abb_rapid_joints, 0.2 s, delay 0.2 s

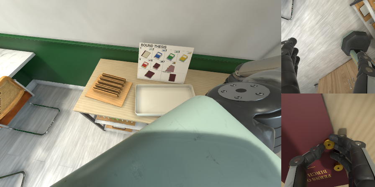R joints 52 99 -112 79 -31 16 97, 161 -727 829, 0 1 -100, 94 -33 0, 17, tips 0 -15 144, 23 10 145, 0 19 147, -23 10 144. L joints 138 11 120 106 38 35 -121, 388 578 1133, 0 0 -100, 0 -100 0, 126, tips 0 76 145, 23 -74 147, 0 -74 147, -23 -74 147. Torso joints 839. Base. Head -32 58. Camera 111 -37 1551, 45 -27 -85, -52 -85 0
T_ROB_R: MoveAbsJ [51.8,99.2,-112.0,78.8,-31.0,15.7,96.5], vmax, fine, tool0;
T_ROB_R: g_MoveTo 17.0;
T_ROB_R: Set_thumb [0.0,-15.2,144.4];
T_ROB_R: Set_index [23.0,10.0,145.2];
T_ROB_R: Set_middle [0.0,19.5,146.6];
T_ROB_R: Set_ring [-23.0,10.1,144.1];
T_ROB_L: MoveAbsJ [137.8,11.1,120.1,106.0,38.5,34.9,-120.7], vmax, fine, tool0;
T_ROB_L: g_MoveTo 126.1;
T_ROB_L: Set_thumb [0.0,75.7,144.9];
T_ROB_L: Set_index [23.0,-74.1,146.5];
T_ROB_L: Set_middle [0.0,-74.1,146.5];
T_ROB_L: Set_ring [-23.0,-74.1,146.5];
Set_torso [838.8];
Set_base [0.0,0.0,0.0];
Set_head [-31.6,58.3];

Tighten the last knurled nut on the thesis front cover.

T_ROB_R: MoveAbsJ [56.3,100.0,-114.8,79.8,-32.5,14.4,145.6], vmax, fine, tool0;
T_ROB_R: g_MoveTo 2.3;
T_ROB_R: Set_thumb [0.0,-1.3,138.7];
T_ROB_R: Set_index [23.0,5.5,143.5];
T_ROB_R: Set_middle [0.0,6.8,142.7];
T_ROB_R: Set_ring [-23.0,9.2,143.7];
Set_base [0.1,0.0,0.0];
Set_head [-31.4,58.3];
